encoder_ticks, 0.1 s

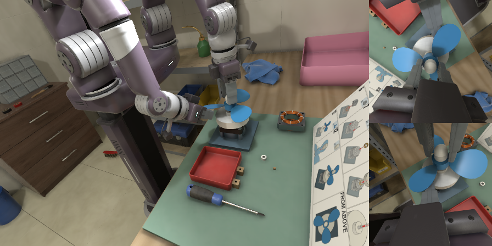R joints 10 -4 87 90 97 49 -172, 339 -70 132, 30 71 -64, 92 -39 0, 0. L joints -32 26 30 92 0 33 -110, 397 -20 171, 0 0 -100, -62 79 0, 37. Torso joints 796. Base. Camera 584 -545 497, -49 66 -57, 87 43 -24
2162,2002,3042,3075,3157,2603,94,0,1684,2339,2388,3092,2045,2421,799,37,796,0,0,2048

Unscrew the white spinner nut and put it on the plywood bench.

2162,2003,3042,3075,3157,2603,95,0,1685,2340,2388,3090,2045,2423,798,0,796,0,0,2048
